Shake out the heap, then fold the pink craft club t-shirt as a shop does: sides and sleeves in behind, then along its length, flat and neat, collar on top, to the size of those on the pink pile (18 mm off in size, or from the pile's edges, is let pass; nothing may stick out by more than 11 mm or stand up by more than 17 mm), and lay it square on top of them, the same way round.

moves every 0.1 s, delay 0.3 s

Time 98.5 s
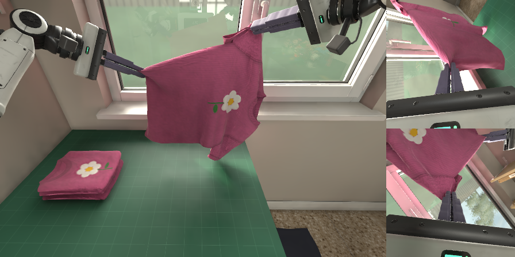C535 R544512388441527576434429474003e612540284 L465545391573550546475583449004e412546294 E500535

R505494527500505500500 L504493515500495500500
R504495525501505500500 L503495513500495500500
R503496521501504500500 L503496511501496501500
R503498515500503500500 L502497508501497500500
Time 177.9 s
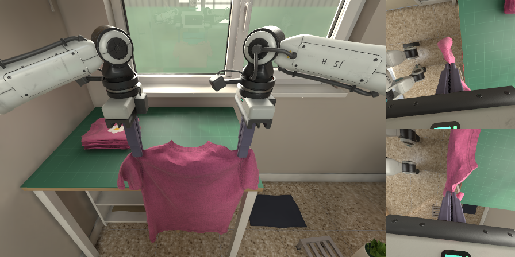C534 R536584339500600500500500600002e594523292 L467584339500600500499500600002e410534292 E500535

hold
R501499501 L500499501
hold
hold
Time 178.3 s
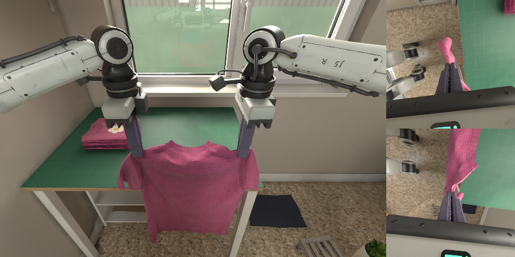C534 R536584339500600500500500600002e594523292 L467584339500600500499500600002e410534292 E500535

hold
hold
hold
hold
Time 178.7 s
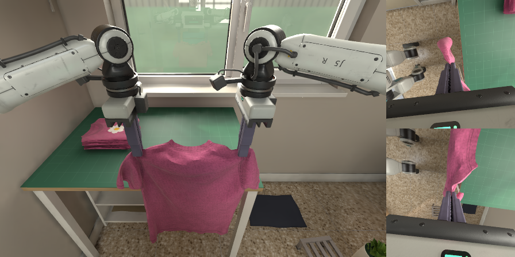C534 R536583339500600500500500600002e594523292 L467583339500600500499500600002e410534292 E500535

R499490476 L500490476e486486491
R500482455 L500482455e478481486
R501485464 L499485464e485488490
R501498491 L500498491
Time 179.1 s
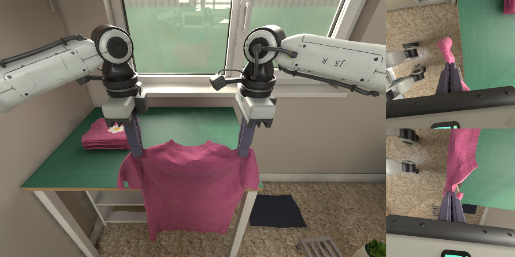C534 R536583338500600500500500600002e594523292 L467583338500600500499500600002e410534292 E500535

R500518525 L500519525
R500530544 L500531543
R500523533 L499523532
R500506508 L500506508
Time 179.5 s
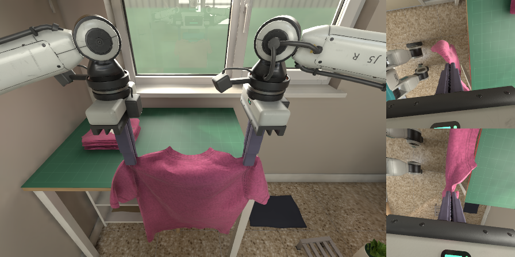C534 R536581331500600500500500600002e598522290 L467581331500600500499500600002e406530290 E500535

R500482477 L500482477
R500469458e519481486 L500469457e482485487
R500476467 L500477467
R500493491 L500493491
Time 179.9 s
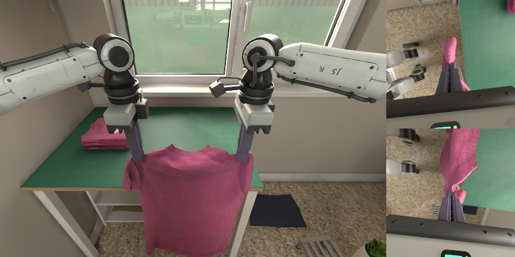C534 R536584335500600500500500600002e597524291 L467584334500600500499500600002e407532290 E500535

R500510524 L500510524
R500518543 L500518543
R500513532 L500514533
R500505512
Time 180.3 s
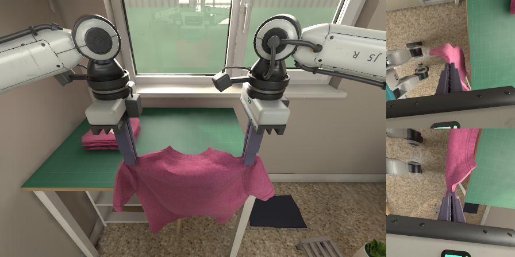C534 R536580331500600500500500600002e598521290 L467580331500600500499500600002e406530290 E500535

hold
hold
hold
L500500501
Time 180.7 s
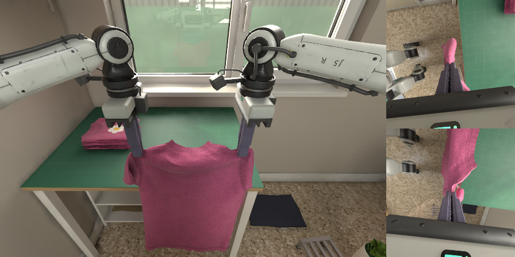C534 R536583339500600500500500600002e594523292 L467583339500600500499500600002e410531292 E500535

hold
hold
hold
hold
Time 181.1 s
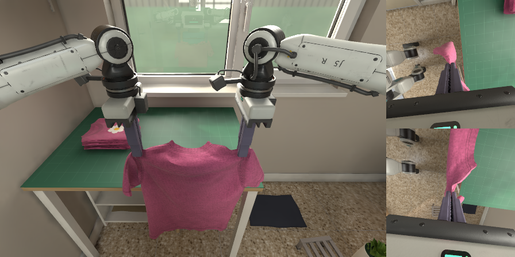C534 R536583339500600500500500600002e594523292 L467583339500600500499500600002e410531292 E500535

E500503
E500518
E500540
E500554
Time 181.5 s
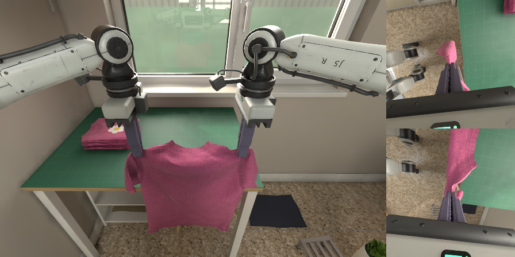C535 R536583339500600500500500600002e594523292 L467583339500600500499500600002e410531292 E500535

E500547
hold
hold
hold
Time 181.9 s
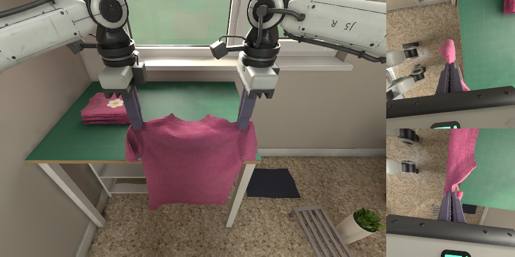C545 R536580341500600500500500600002e594519294 L467579341500600500500500600002e410527294 E500546

hold
hold
hold
hold
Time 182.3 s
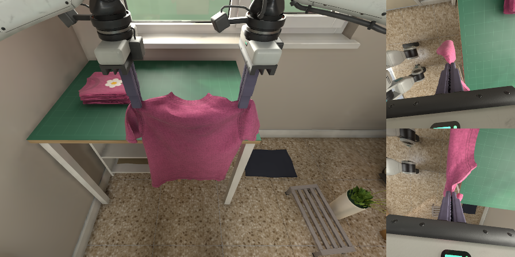C547 R536579341500600500500500600002e594518294 L467579341500600500500500600002e410526294 E500548

hold
hold
hold
hold
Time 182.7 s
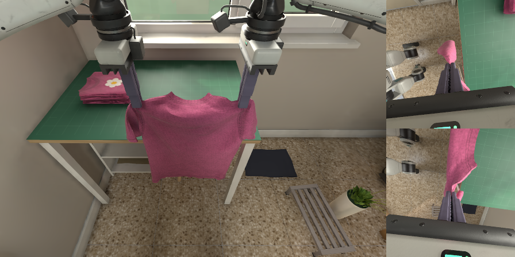C547 R536579341500600500500500600002e594518294 L467579341500600500500500600002e410526294 E500548

hold
hold
hold
hold
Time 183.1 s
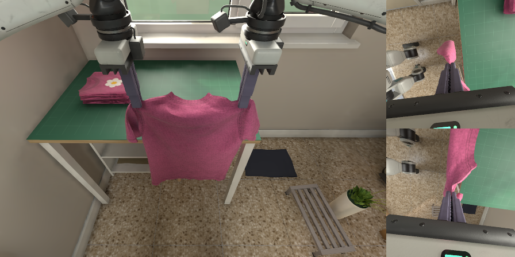C547 R536579341500600500500500600002e594518294 L467579341500600500500500600002e410526294 E500548

hold
hold
hold
hold
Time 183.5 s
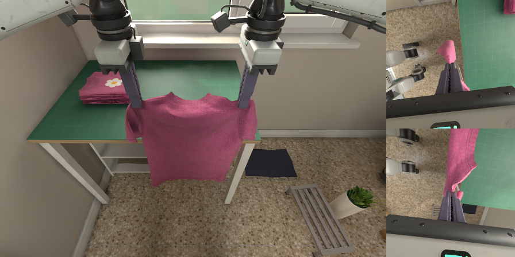C547 R536579341500600500500500600002e594518294 L467579341500600500500500600002e410526294 E500548

B504500500
B516500500
B531500500
B543500500
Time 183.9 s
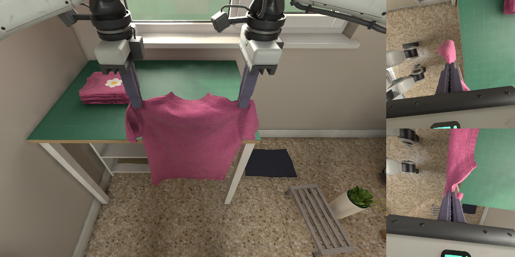C547 R536579341500600500500500600002e594518295 L467578341500600500500500600002e410526295 E500548

B547500500
R500500500499500500500 B543500500
B530500500
B513500500
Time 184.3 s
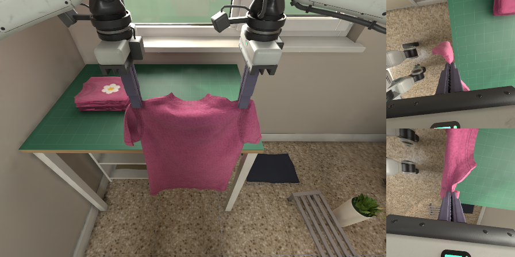C548 R536579341500600500500500600002e594518294 L467579341500600500500500600002e410526294 E500548

hold
R501498497501500500500
hold
R500501501
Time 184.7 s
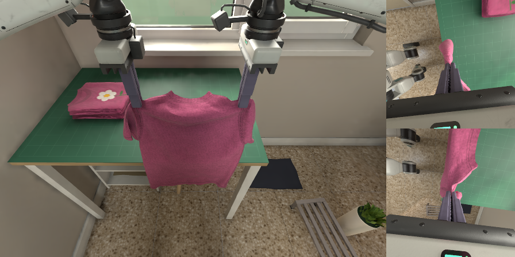C548 R536579341500600499500501600002e594518294 L467579341500600500500500600002e410526294 E500548

hold
hold
hold
hold
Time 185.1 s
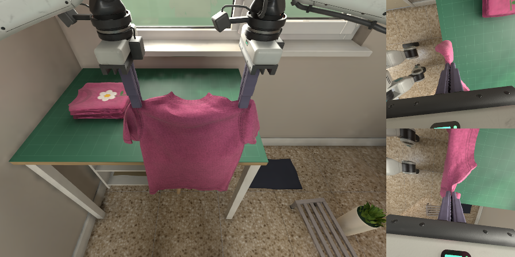C547 R536579341500600500500500600002e594518294 L467579341500600500500500600002e410526294 E500548

hold
hold
hold
hold
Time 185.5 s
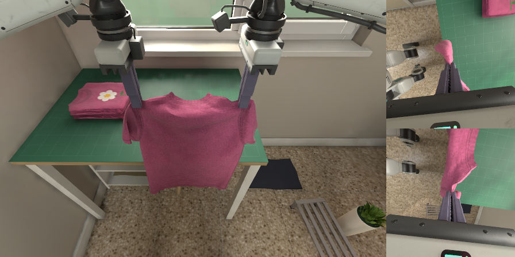C547 R536579341500600500500500600002e594518294 L467579341500600500500500600002e410526294 E500548

hold
hold
hold
hold
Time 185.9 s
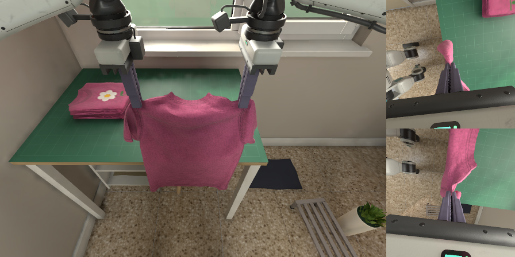C547 R536579341500600500500500600002e594518294 L467579341500600500500500600002e410526294 E500548

R500502502 L500502502
R500505505 L500505505
R500508510 L500508510
R500511514 L500511514
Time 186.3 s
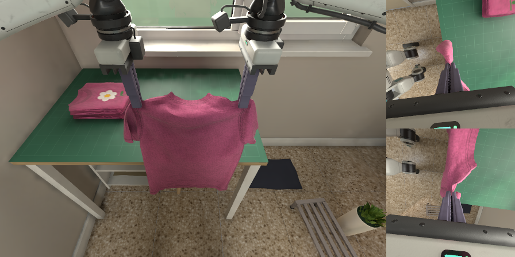C547 R536579342500600500500500600002e594518294 L467579342500600500500500600002e410527295 E500548

R500514517 L500514517
R500517518 L500517518
R500518519 L500518519
R500518520 L500518520
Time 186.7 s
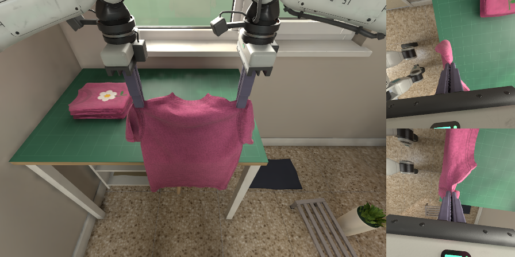C547 R536584347500600500500500600002e591521296 L467584347500600500500500600002e413529296 E500548

R501518520501500500500 L499519520
R500519520502500500500 L500519520502501500500
R500519521505500500500 L500519520505500500500
R500519521508500500500 L500519521508500500500
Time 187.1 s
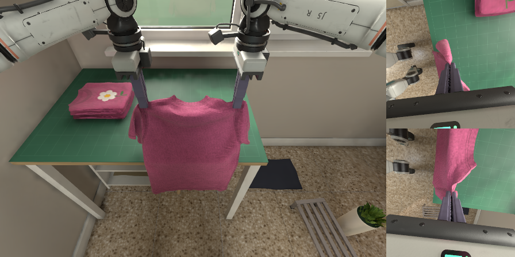C547 R536591355500600500500500600002e586526299 L467592356500600500500500600002e419532299 E500548

R500519521509500500500 L500518522509500500500
R500519521509500500500 L500519521509500500500
R500519521509500500500 L500519521509500500500e501507501
R500518520509500500500 L500519520508500500500e500506499
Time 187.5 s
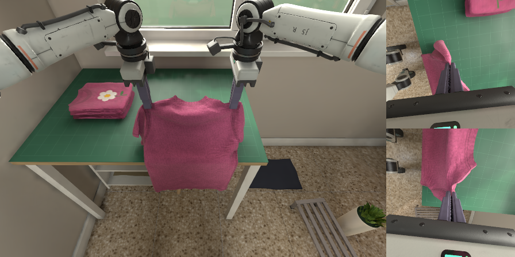C547 R536600365500600509500491600002e583530300 L467600365500600509500491600002e421536299 E500548

R500516518507500500500 L500516518508500500500
R500514515506500500500 L500514514506500500500
R500510510505500500500 L500510510505500500500
R500507506504500500500 L500506507
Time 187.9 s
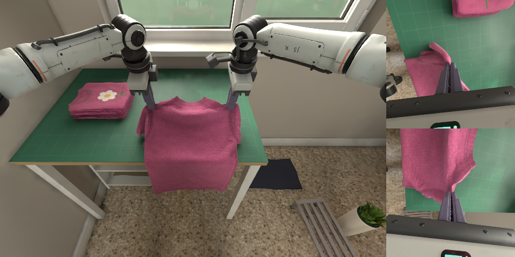C547 R536608373500598521500479598002e582534300 L467608373500598521500479598002e421540299 E500548

R500502504 L500502504502500500500
hold
hold
hold
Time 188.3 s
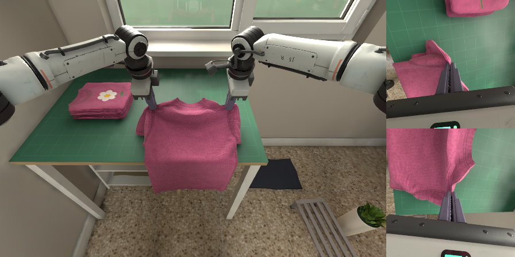C547 R536611376500597526500474597002e582536300 L467611377500597525500475597002e422542299 E500548

R500500500 L500500500
hold
R500500499
L500501499
hold
R500500500
hold
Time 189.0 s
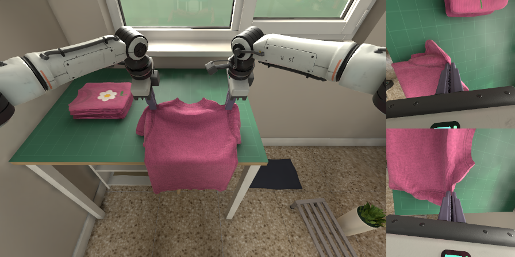C547 R536611376500597526500474597002e582536300 L467611376500597526500474597002e421542299 E500548

hold
hold
hold
hold
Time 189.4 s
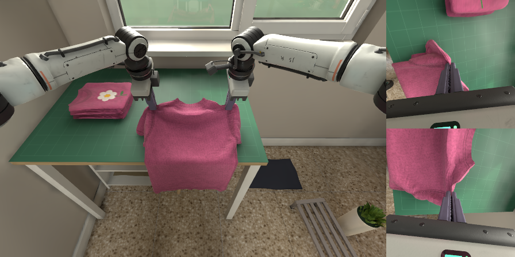C547 R536611376500597526500474597002e582536300 L467611376500597526500474597002e421542299 E500548

hold
R500511504 L500510504
R500522507 L500521507
R500528509 L500527509
R500524509 L499524508
R500514505 L500515504
R500505501 L500505502
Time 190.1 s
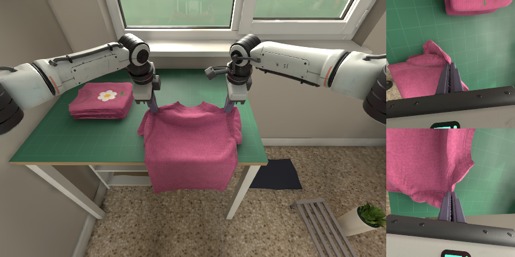C547 R536617378500597526500474597002e580538301 L467617378500597525500475597002e423544300 E500548

hold
hold
hold
hold
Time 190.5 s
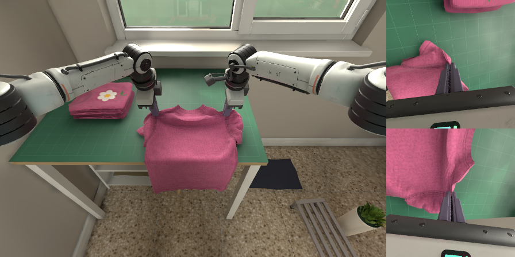C547 R536623380500597526500474597002e577543301 L467623380500597526500474597002e426548300 E500548

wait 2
B504500500
B516500500
B531500500
B545500500
B554500499
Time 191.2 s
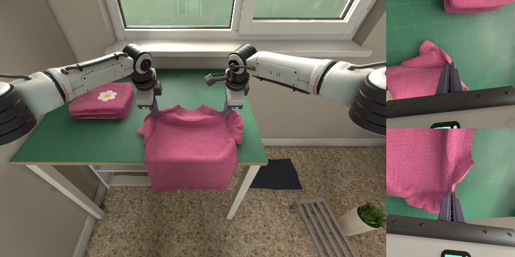C547 R536622380500596526500474596002e577543303 L467622380500597526500474597002e426548302 E500548

B557500499
B554500500
B547500500
B536500500
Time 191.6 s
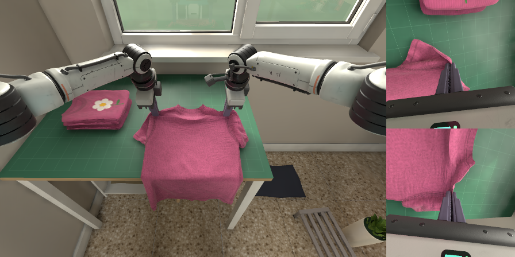C547 R536622380500597526500474597002e577542304 L467623380500597526500474597002e426548303 E500548

B521500500
hold
hold
hold
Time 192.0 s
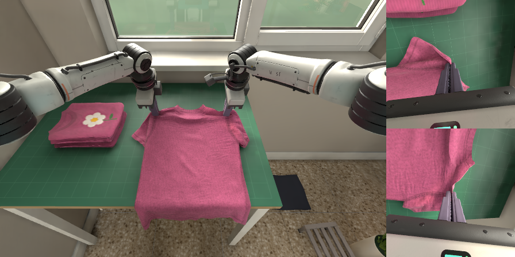C548 R536623380500597525500475597002e577542301 L467623380500597525500475597002e426547300 E500548

hold
hold
hold
hold
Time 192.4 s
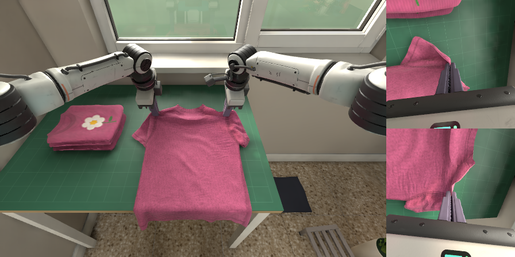C547 R536622380500597526500474597002e577543302 L467622380500597526500474597002e426548300 E500548

hold
hold
hold
hold
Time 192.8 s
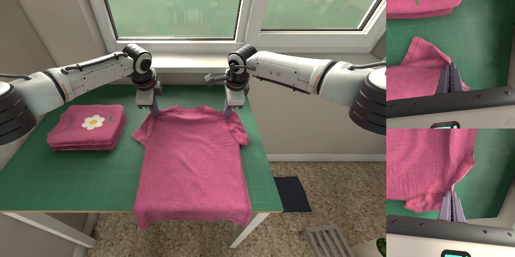C547 R536622380500597526500474597002e577542301 L467623380500597526500474597002e426548300 E500548

hold
R500504502 L500504502501500500500
R500508504501500500500 L500508504
R499512506502500500500 L499512506502500500500
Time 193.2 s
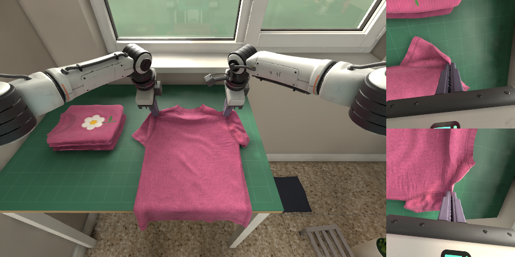C547 R536623380500597526500474597002e577542301 L467623380500597526500474597002e426548300 E500548

R500514507503500500500 L499513507
R499513506 L499512506502500500500
R500510505502500500500 L500510505502500500500
R500505503
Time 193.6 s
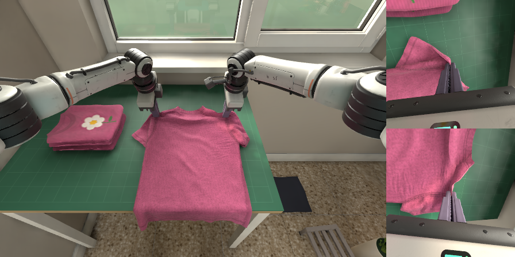C547 R536627382500596528500472596002e575545301 L467627382500596528500472596002e428550300 E500548

L500502501
hold
hold
hold
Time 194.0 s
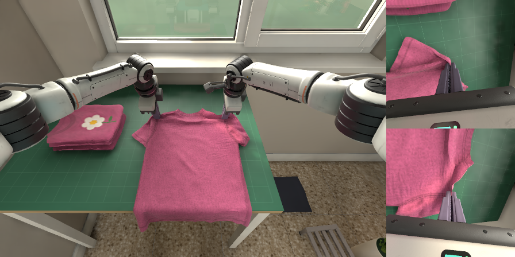C547 R536630383500596529500471596002e574547301 L467630383500596529500471596002e429552300 E500548

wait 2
E500501
E500510
E500524
E500531
E500525
hold
